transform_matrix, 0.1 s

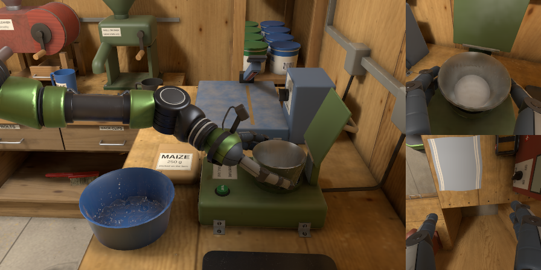R 529 -683 1086, 0 0 -100, 100 0 0, 126, tips 0 -75 146, 12 74 147, -12 74 147. L 700 291 956, 90 14 -42, 15 -99 0, 113, tips 0 66 145, 12 -65 147, -12 -64 147. Camera 590 -293 1350, -5 87 -49, 100 5 -1
right matrix: 0.000 1.000 -0.003 0.529 1.000 0.000 0.002 -0.683 0.002 -0.003 -1.000 1.086; gripper: 0.126; thumb: 0.000 -0.075 0.146; index: 0.012 0.074 0.147; middle: -0.012 0.074 0.147
left matrix: 0.418 0.149 0.896 0.700 0.064 -0.989 0.135 0.291 0.906 0.001 -0.423 0.956; gripper: 0.113; thumb: 0.000 0.066 0.145; index: 0.012 -0.065 0.147; middle: -0.012 -0.064 0.147

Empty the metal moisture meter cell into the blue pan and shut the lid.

right matrix: 0.000 1.000 -0.001 0.529 1.000 0.000 0.000 -0.682 0.000 -0.001 -1.000 1.086
left matrix: 0.418 0.149 0.896 0.695 0.064 -0.989 0.135 0.289 0.906 0.001 -0.423 0.968; gripper: 0.115; thumb: 0.000 0.068 0.146; index: 0.012 -0.066 0.147; middle: -0.012 -0.066 0.147
